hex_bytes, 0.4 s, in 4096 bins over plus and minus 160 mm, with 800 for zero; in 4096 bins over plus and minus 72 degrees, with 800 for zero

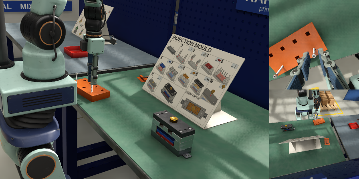R -145 456 1175, -1 100 0, 47 0 -88, 23. Base. Camera 548, 3 39 92, 100 -8 0

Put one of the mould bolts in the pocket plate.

7FF7FC808800800800FFF800800800
